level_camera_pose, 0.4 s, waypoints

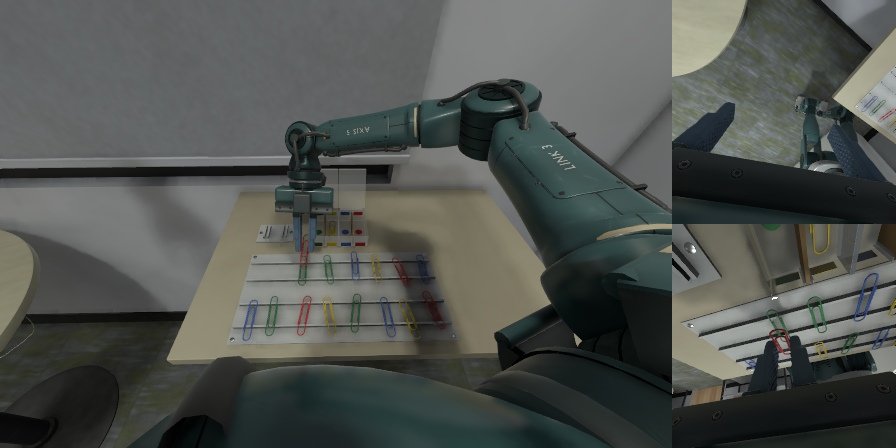R -65 384 333, -4 87 -50, 100 2 -5, 15. L -502 70 102, 0 100 0, 93 0 38, 110. Base. Head -22 44. Camera 444, 0 69 72, 100 0 0
R484596333496587450600502495015 L375518275500600500593500538110 B500500500 E500500

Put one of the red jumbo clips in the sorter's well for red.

R509592344498599484600502499013 E501500
